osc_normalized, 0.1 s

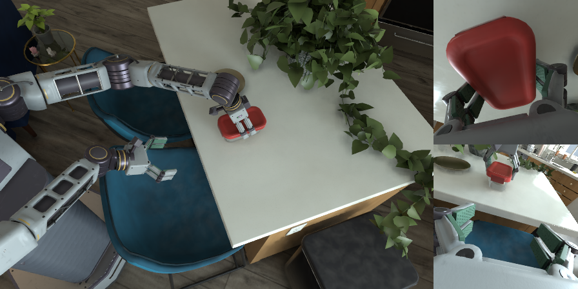R 526 353 979, 66 60 -46, 68 -74 0, 112. L 699 592 970, 25 24 -94, -70 71 -1, 97. Camera 847 -9 1876, -19 46 -87, 92 40 1

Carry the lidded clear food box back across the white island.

[0.000, 0.000, 0.000, 0.000, 0.000, 0.000, -1.00, 0.008, 0.049, 0.002, -0.001, 0.004, 0.005, -0.56]
